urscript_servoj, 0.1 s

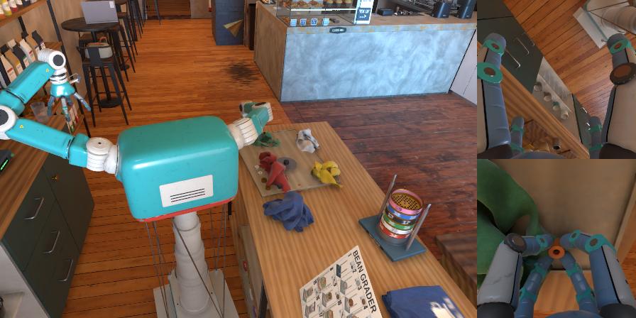R joints 63 54 -80 45 -82 68 140, 549 -495 25, 0 0 -100, 75 66 0, 14, tips 0 -14 122, 15 0 122, 0 13 122, -13 0 122. L joints 103 92 -61 108 -57 115 -42, 333 374 462, 0 0 -100, 0 -100 0, 126, tips 0 73 123, 73 0 123, 0 -73 123, -73 0 123. Torso joints 537. Base. Camera -988 135 1073, 76 -29 -59, -34 -94 2
servoj([1.1004, 0.9486, -1.4018, 0.7800, -1.4298, 1.1909, 2.4419]) # right
rq_move(226) # right
set_thumb([0.000, -0.014, 0.122]) # right
set_index([0.015, 0.000, 0.122]) # right
set_middle([0.000, 0.013, 0.122]) # right
set_ring([-0.013, 0.000, 0.122]) # right
servoj([1.7913, 1.6060, -1.0683, 1.8808, -0.9970, 2.0059, -0.7379]) # left
rq_move(0) # left
set_thumb([0.000, 0.073, 0.123]) # left
set_index([0.073, 0.000, 0.123]) # left
set_middle([0.000, -0.073, 0.123]) # left
set_ring([-0.073, 0.000, 0.123]) # left
set_torso([0.537])
set_base([0.000, 0.000, 0.0000])

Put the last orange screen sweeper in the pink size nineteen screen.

rq_move(255) # right
set_thumb([0.000, 0.011, 0.105]) # right
set_index([-0.020, 0.000, 0.095]) # right
set_middle([0.000, -0.021, 0.094]) # right
set_ring([0.021, 0.000, 0.094]) # right
